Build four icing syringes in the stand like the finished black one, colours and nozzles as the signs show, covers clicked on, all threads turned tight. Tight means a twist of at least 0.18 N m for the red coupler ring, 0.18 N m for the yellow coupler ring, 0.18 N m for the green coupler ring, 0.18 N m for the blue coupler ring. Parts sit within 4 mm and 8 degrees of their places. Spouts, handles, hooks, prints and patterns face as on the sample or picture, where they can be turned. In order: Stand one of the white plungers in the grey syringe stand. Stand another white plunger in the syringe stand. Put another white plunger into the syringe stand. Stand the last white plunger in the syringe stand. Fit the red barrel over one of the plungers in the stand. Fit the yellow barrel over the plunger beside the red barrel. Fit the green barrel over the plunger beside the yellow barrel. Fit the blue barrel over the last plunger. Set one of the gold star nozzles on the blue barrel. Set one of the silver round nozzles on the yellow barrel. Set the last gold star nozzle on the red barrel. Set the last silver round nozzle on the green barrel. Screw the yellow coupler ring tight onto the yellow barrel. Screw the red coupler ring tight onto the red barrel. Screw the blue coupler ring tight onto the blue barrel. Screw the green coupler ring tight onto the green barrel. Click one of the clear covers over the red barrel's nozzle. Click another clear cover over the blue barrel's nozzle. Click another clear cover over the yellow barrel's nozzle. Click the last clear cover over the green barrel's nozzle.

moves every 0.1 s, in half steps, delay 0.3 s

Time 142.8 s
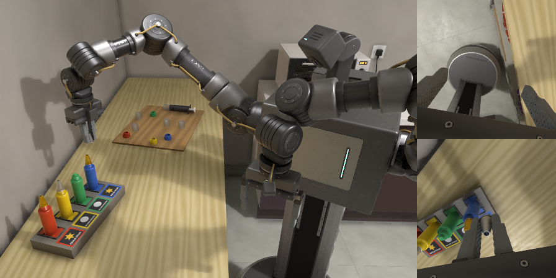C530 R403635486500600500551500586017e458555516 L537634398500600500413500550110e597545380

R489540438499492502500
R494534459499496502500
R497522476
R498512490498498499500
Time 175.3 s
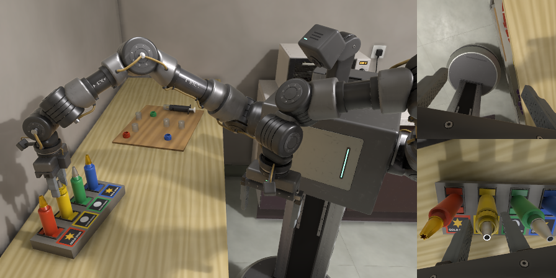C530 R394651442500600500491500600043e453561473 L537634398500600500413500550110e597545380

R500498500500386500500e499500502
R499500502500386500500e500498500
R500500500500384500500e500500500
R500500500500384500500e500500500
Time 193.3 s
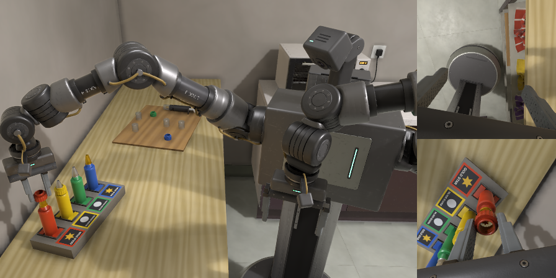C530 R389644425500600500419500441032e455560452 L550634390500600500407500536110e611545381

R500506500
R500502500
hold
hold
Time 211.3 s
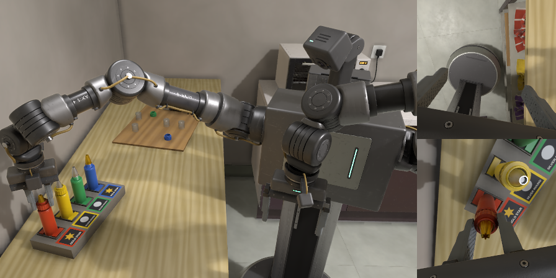C530 R389651425500600500594500533032e445574458 L550634390500600500407500536110e611545381

R500500500500600500500e500498500
R498500499500566500500
hold
hold
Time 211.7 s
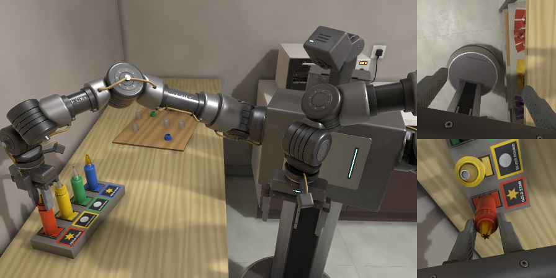C530 R389651425500600500591500458032e444576458 L550634390500600500407500536110e611545381

hold
R500500500500500500511
hold
hold
hold
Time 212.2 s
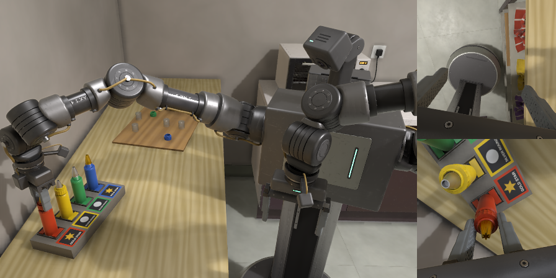C530 R389651425501600500581499441032e444576458 L550634390500600500407500536110e611545381

hold
hold
R500500500500456500500
R500500500499414502500
R500500500499394502500
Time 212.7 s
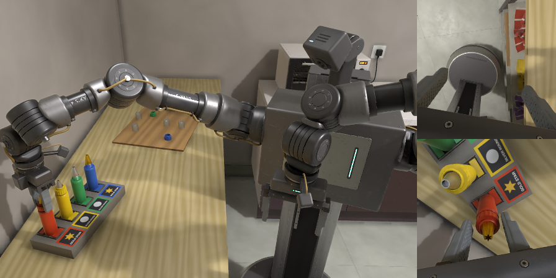C530 R389651425501600500581499441043e444576458 L550634390500600500407500536110e611545381

R502498501500392500500
R502498501500392500500
R501498498500392500500
R500500500500394500500
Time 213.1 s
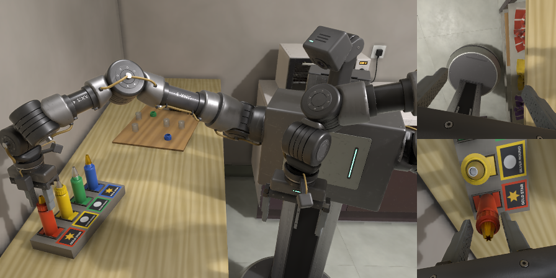C530 R389651425500600500599500486043e445573458 L550634390500600500407500536110e611545381

R500500500499394502500
R500500500497392501500
R502498501500392500500
R500498500500394500500
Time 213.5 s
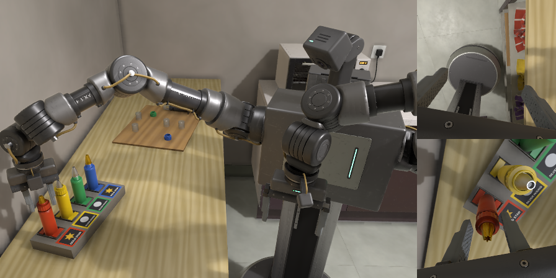C530 R389651425501600500581499559043e448569457 L550634390500600500407500536110e611545381

R500500500500394500500
R500500500500394500500
R500500500497392501500
R500498500497392501500
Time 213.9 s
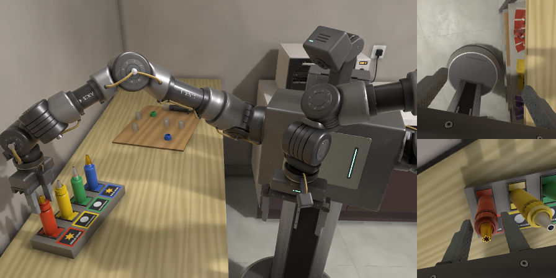C530 R389651425500600500516500599043e450566456 L550634390500600500407500536110e611545381

R502498501500394500500
R502500501500392500500
R500500500500394500500
R500500500500394500500
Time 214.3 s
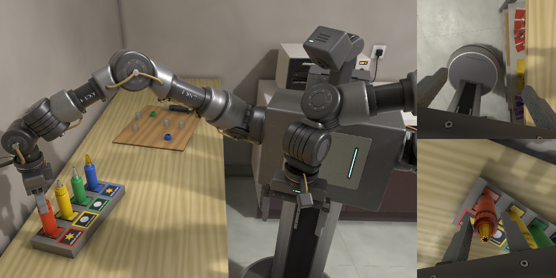C530 R389651425500600500442500582043e452563455 L550634390500600500407500536110e611545381

R500500500498392499500
R500498500498394499500
R500498500500394500500
R500500500500392500500
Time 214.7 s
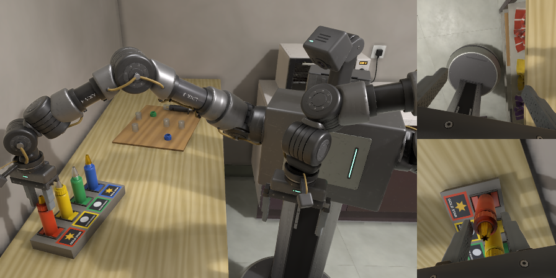C530 R389651425500600501402500518043e454563451 L550634390500600500407500536110e611545381

R500500500498392499500e499504497
R500500500498394499500e499498506
R502500501500400500500
R502498501500438500500
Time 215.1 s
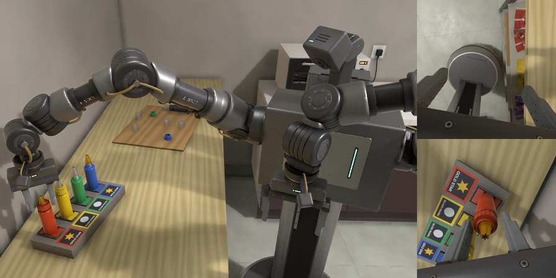C530 R389651425500600500418500443043e455564448 L550634390500600500407500536110e611545381

R501498498500476500500
hold
R500500500500500500460
R500500500500502500460
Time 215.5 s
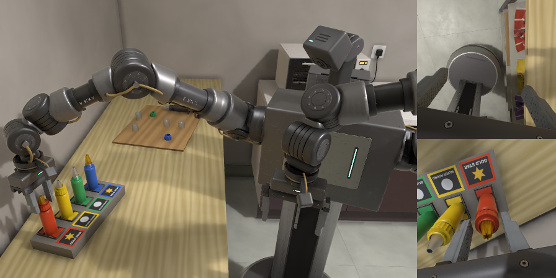C530 R389651425500600500469500405043e455564448 L550634390500600500407500536110e611545381

R502500501500500500460
R502500501500500500467
hold
hold
